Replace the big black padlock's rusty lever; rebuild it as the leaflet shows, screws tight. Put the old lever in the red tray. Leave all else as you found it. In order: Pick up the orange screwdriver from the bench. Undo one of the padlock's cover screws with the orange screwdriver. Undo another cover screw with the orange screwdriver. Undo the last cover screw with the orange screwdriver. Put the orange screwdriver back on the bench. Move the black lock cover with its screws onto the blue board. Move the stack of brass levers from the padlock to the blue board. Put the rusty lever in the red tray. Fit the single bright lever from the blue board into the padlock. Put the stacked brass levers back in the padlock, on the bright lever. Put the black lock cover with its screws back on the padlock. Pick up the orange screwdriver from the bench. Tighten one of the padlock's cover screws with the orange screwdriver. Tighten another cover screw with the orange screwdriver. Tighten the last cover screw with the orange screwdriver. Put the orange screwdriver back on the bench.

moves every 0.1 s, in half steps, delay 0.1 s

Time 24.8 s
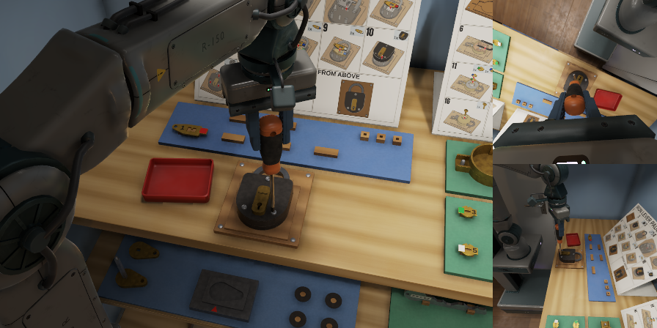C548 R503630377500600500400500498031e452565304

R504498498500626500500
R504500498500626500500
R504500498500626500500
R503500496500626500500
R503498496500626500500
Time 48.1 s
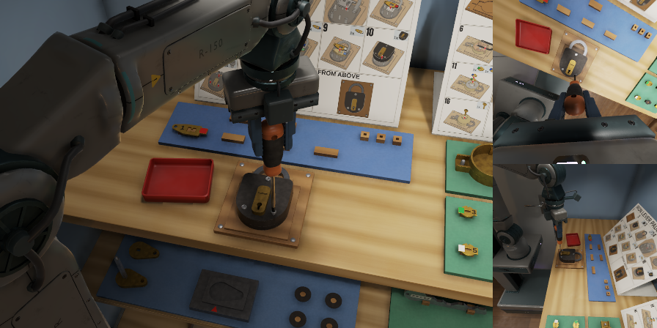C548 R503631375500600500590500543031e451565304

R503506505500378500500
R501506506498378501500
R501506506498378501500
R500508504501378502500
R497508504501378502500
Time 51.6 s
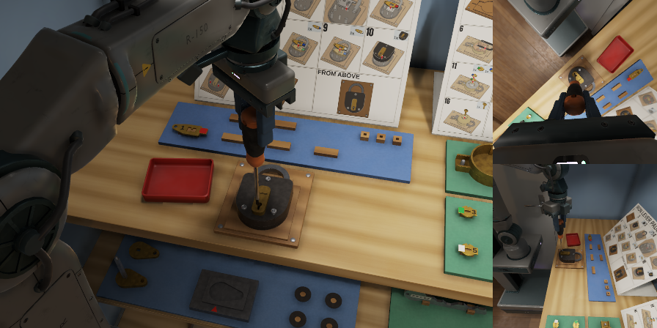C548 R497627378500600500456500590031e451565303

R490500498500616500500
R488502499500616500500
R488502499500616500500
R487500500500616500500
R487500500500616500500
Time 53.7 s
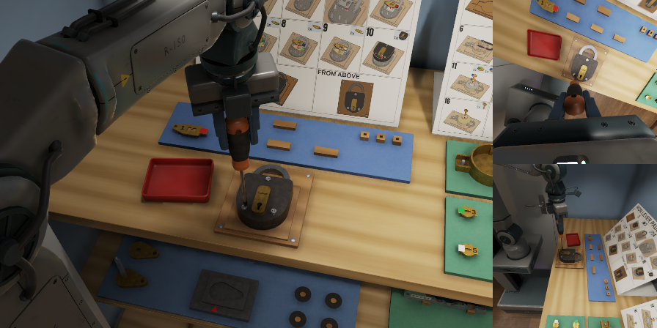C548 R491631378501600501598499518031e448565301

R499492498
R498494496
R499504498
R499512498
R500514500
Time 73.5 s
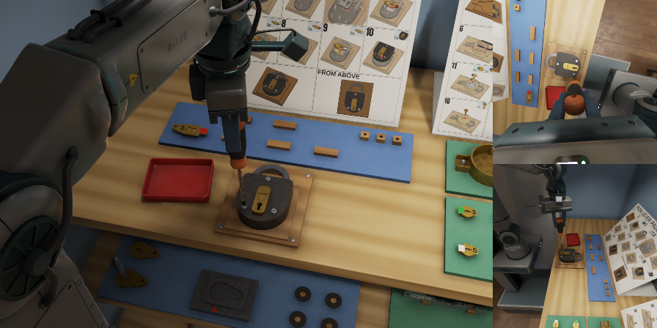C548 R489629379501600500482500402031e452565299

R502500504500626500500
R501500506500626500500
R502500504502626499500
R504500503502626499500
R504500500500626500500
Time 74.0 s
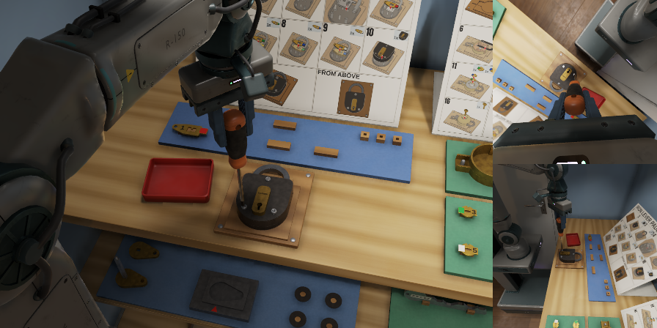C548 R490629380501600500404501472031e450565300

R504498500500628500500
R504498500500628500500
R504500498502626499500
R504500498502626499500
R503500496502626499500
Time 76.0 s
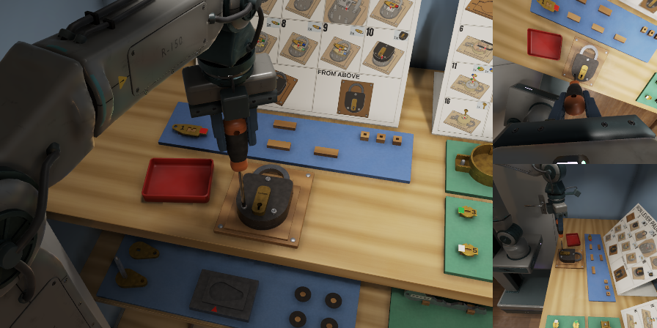C548 R491631378501600501598499518031e448565300

R503506501498450501500
R504506503498402501500
R504506503498374501500
R502506504498372501500
R500506504498372501500
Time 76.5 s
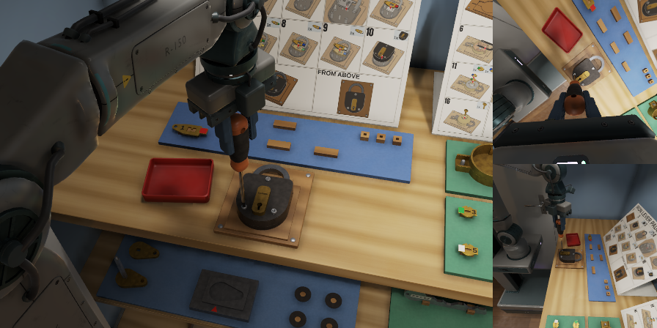C548 R492631378501600501559499581031e449565300

R500506504498372501500
R498506505498372501500
R497506504498370501500
R497506504496370502500
R496506502496372502500
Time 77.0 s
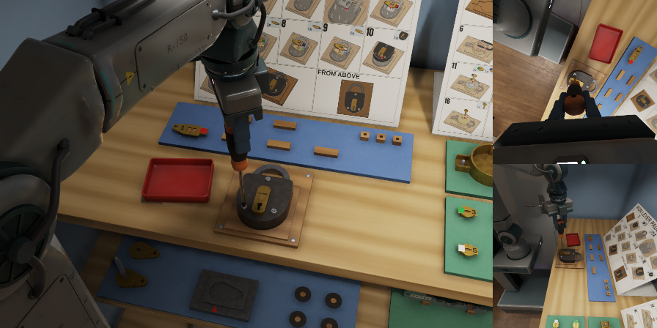C548 R491631380502600501453500588031e450565301

R496506502496372502500
R494506501496372502500
R495506498496372502500
R495506498496370502500
R494506496496370502500
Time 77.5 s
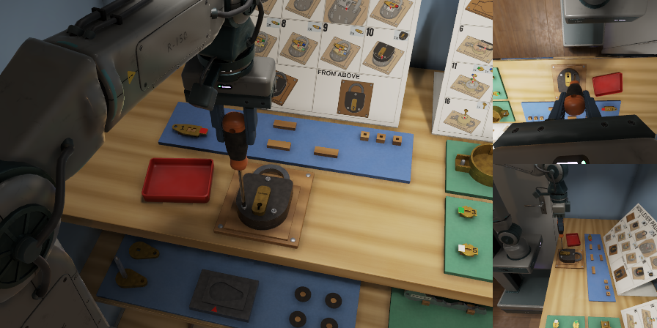C548 R490631380501600501400501498031e451565300

R494506496496372500500
R496506496496372500500
R497506495496372502500
R499506494496372502500
R498506492497372499500
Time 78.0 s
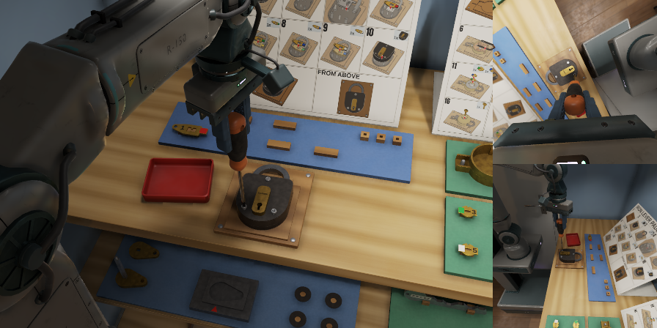C548 R490631379501600501457501410031e451565299

R499506494497370499500
R501504493497378499500
R503496496496420500500
R501486497498476501500
R500488500498542501500
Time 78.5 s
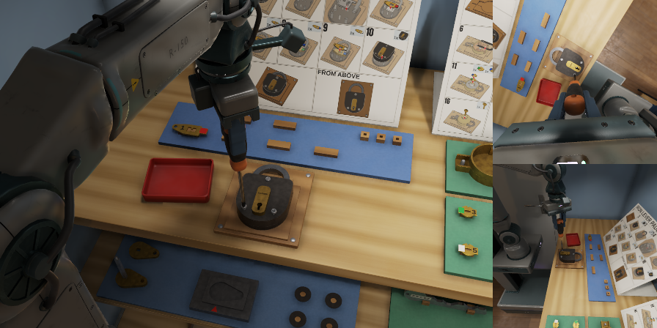C548 R490630378500600500533500406031e452565298

R499494503499594498500
R500500504499620498500
R500500504502626499500
R502500504502626499500
R502500504500626500500
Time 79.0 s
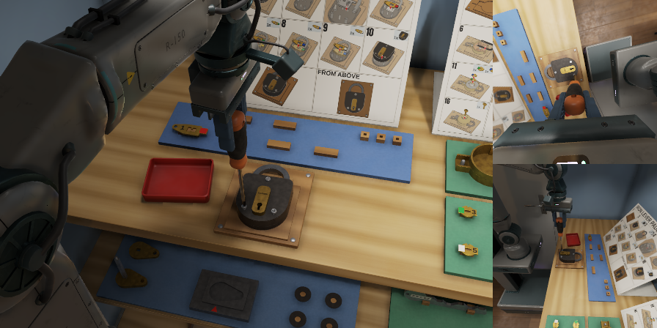C548 R490629379501600500441501419031e451565299

R502500504501626502500
R504500503503626501500
R504498500502626499500
R504500500500626500500
R504500500500626500500
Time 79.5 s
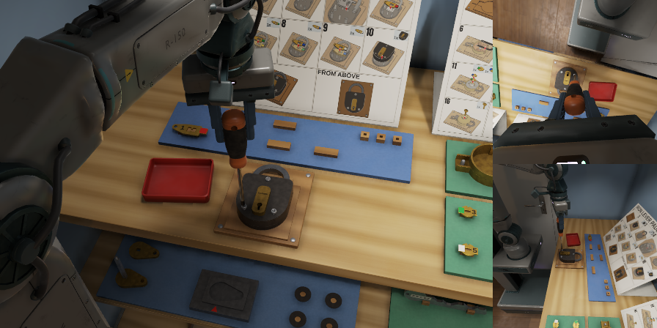C548 R490629380501600500401501517031e450565301

R504500500500626500500
R504498498500626500500
R503500496502626499500
R502500495502626499500
R502500495502628499500
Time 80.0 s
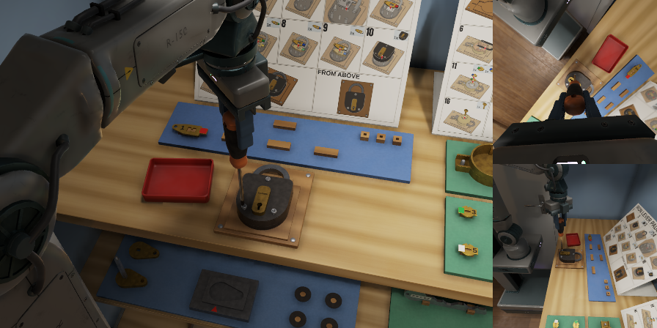C548 R491629379501600500471500596031e449565301

R501498497503628501500
R500498496503626501500
R497500495500626500500
R498500496500626500500e503500496
R497500499500626500500
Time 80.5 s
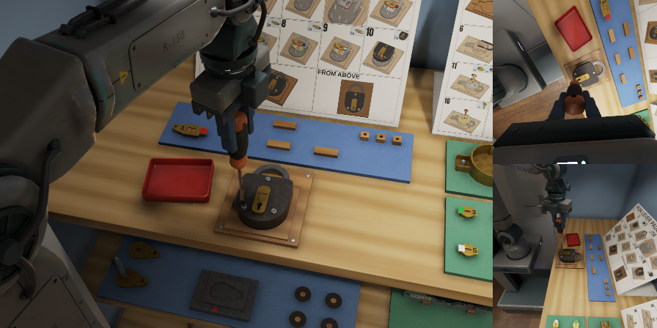C548 R491629378501600500573500568031e448565301

R496500497502618499500
R498508496502578499500
R499514498500532500500
R500512500
R500508500
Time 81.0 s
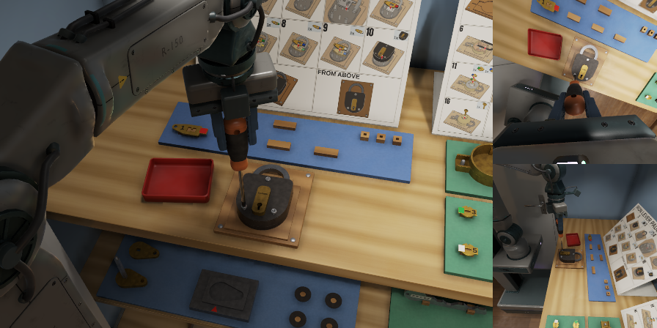C548 R491631378501600501598499518031e448565300

hold
hold
R501506502498452501500
R504506503498406501500
R504506503498382501500
R502506504498380501500
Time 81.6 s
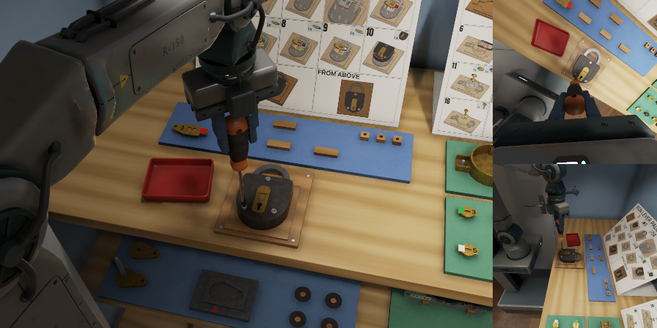C548 R491631378501600500583499555031e449565301

R500506504498378501500
R500506504498378501500
R500506504498378501500
R499506503498378501500
R497506504498378501500
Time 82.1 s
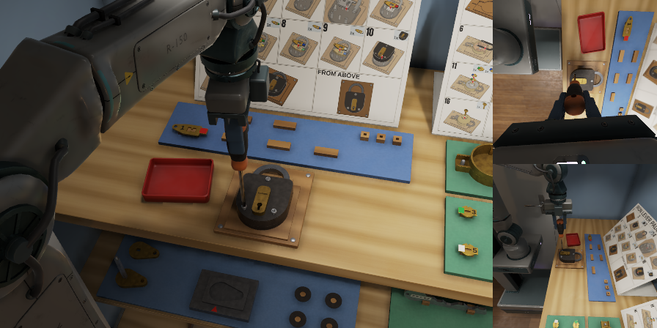C548 R492631379502600501494500600031e449565301

R497506504498380501500
R496506502496380502500
R496506502496378502500
R494506501496378502500
R495506498496378502500
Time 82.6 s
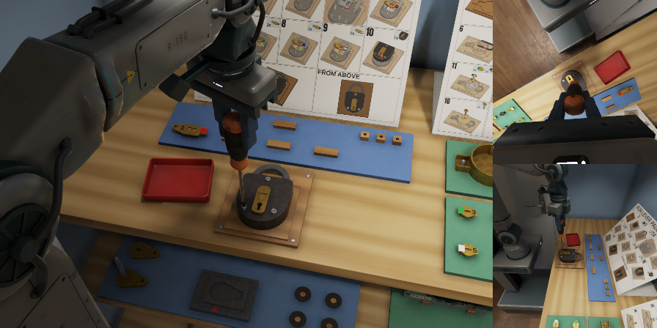C548 R491631380501600501410501544031e450565301

R495506498496378502500
R496506497496378502500
R496506496496380500500
R496506496497380499500
R497506495498378501500
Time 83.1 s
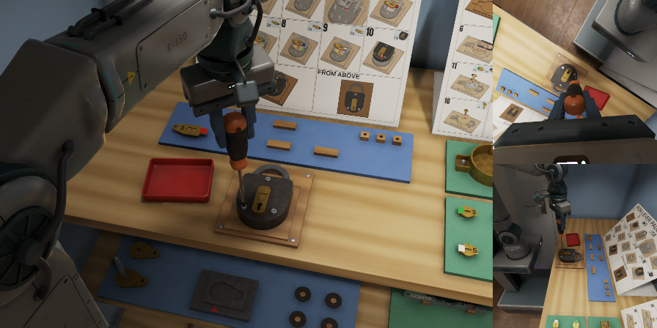C548 R490631380501600501417502445031e451565299

R499506494496386502500
R498506496497426499500
R499506498497468499500
hold
hold
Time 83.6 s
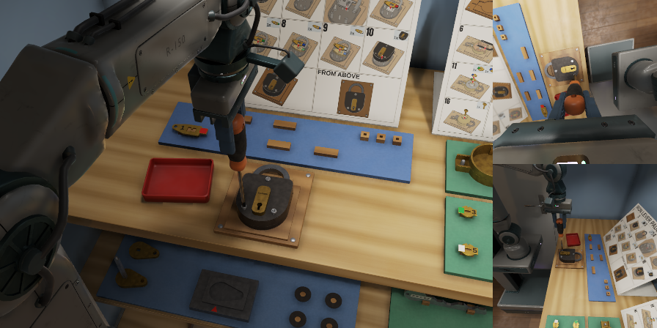C548 R489631379501600501466501406031e451565299

R499490498
R502474499498506501500
R504474504498540501500
R508488512500576500500
R511498517500600500500
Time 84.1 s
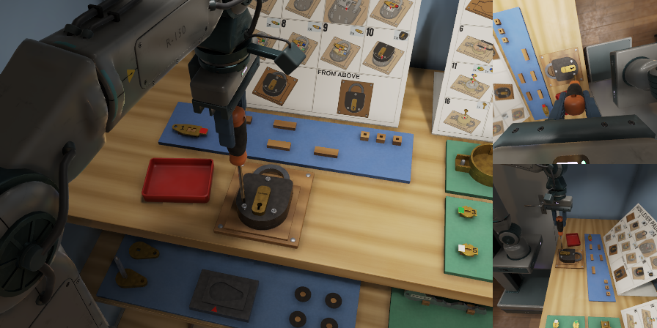C548 R490627380500600500450500413031e451565301

R513498516502608499500
R513500516502610499500
R513500516500608500500
R514500515500608500500
R513500513500608500500
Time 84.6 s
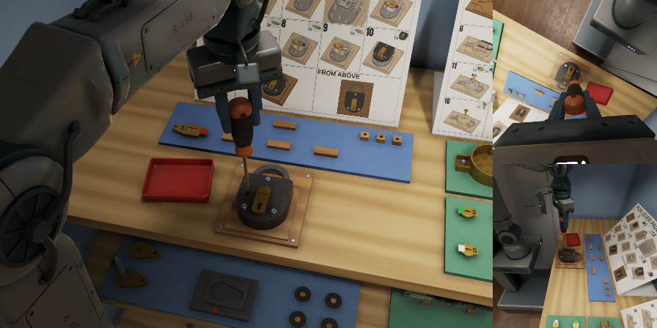C548 R493627384501600500401501489031e451565306

R513500512502610499500
R513500512502610499500
R514500511502610499500
R514500511501608502500
R513500512501608502500
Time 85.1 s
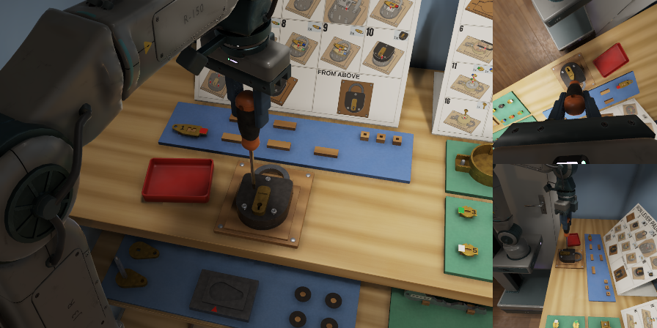C548 R497627387501600500434501575031e452565310

R512500510500610500500
R512500510502610499500
R511500508502610499500
R509500509500608500500
R507502510500608500500
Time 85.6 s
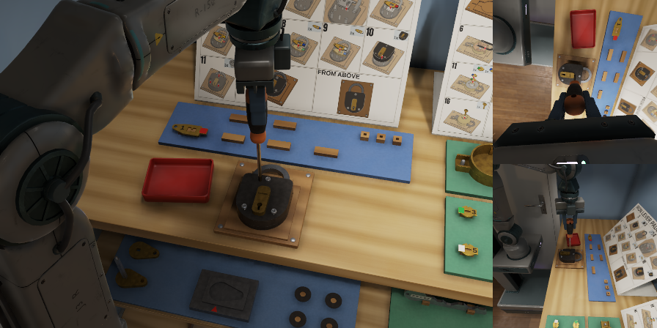C548 R500627389501600500524500597031e453565314

R508500512502610499500
R509500509502610499500
R507500510500608500500
R505500511500602500500
R504500507500566500500
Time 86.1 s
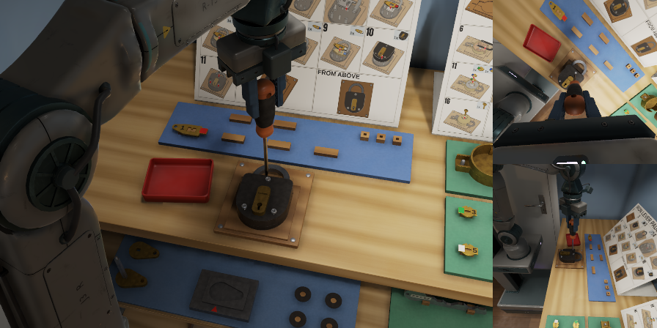C548 R502628392501600500593500537031e454566317

R501500502502528499500
hold
R500498500
R501500502
R500508500498500501500
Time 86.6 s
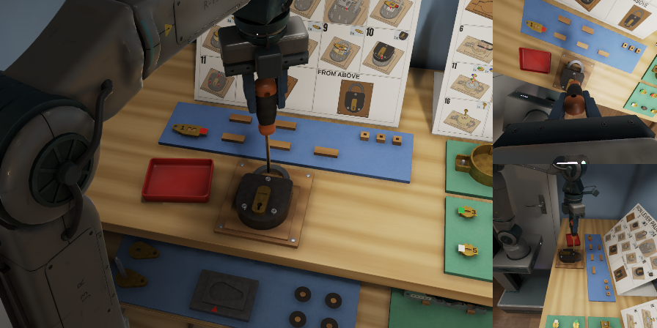C548 R502628393501600500599499516031e454566318

R500516500499500503500
R500520500
R502518499
R499512498
R500508500
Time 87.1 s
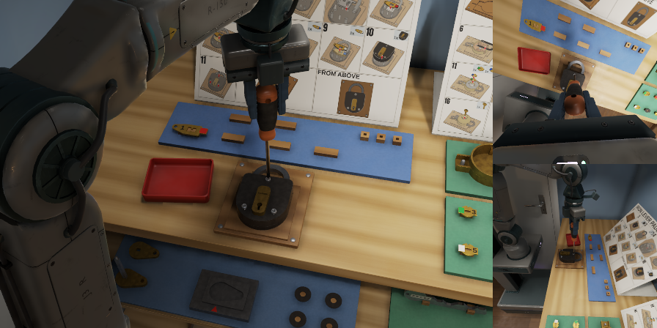C548 R502631393500600500599500516031e455566318

hold
hold
R501506502500452500500
R502506504500402500500
R502506504500374500500
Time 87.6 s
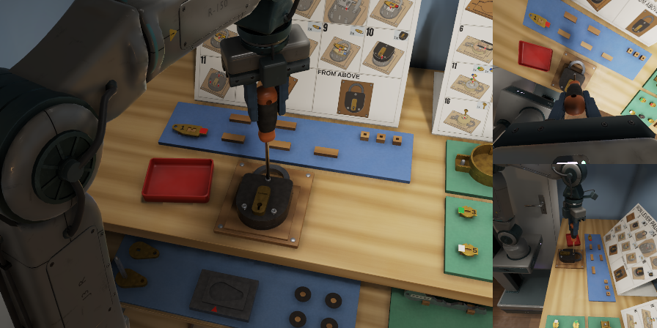C548 R502631393500600500589500546031e455566318

R502506504500372500500
R502506504500372500500
R501506506500372500500
R499506507498372501500
R498504505498372501500
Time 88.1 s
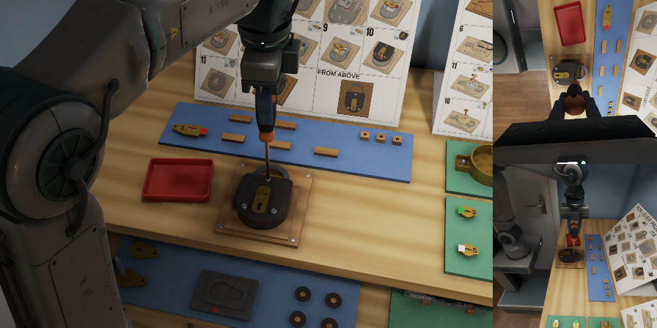C548 R502632394501600500498500600031e455566319

R497504504499372503500
R496504502499372503500
R496504502499374503500
R494504501498374501500
R494504501498372501500
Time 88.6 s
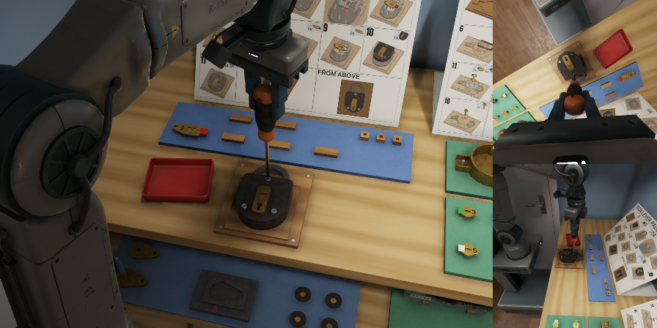C548 R502632395500600501410500543031e455566319

R495504498498372501500
R495504498498372501500
R496504497498372501500
R496504497498372501500
R497504495498374501500
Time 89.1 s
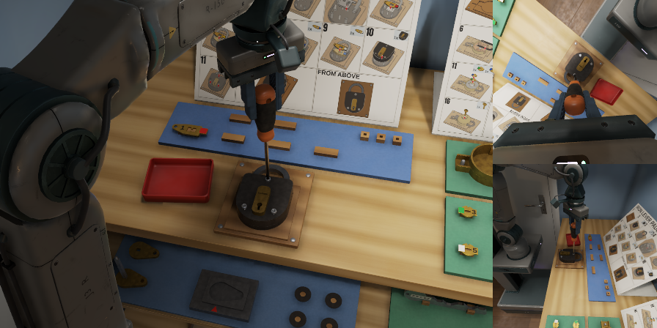C548 R501632395500600501422500437031e455566318

R497504495498374501500
R499504494498372501500
R500504496497372499500
R502502495499380498500
R502494495500422500500
